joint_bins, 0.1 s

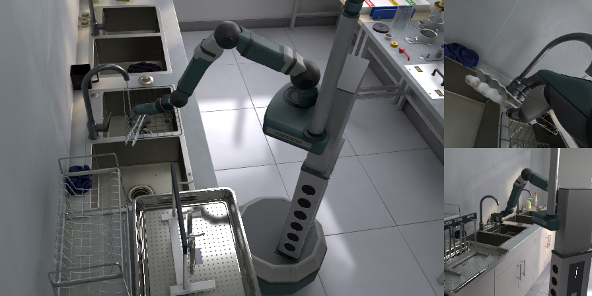R joints -24 59 97 -33 6, 662 287 115, 29 20 -94, 89 30 34, 26, tips 15 25 125, 24 68 125, 6 65 126. Torso joints 772. Base. Camera -214 1374 1376, 28 -65 -71, -89 -45 7

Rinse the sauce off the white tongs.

128 128 128 128 128 30 128 128 128 128 128 128 128 128 128 128 128 128 128
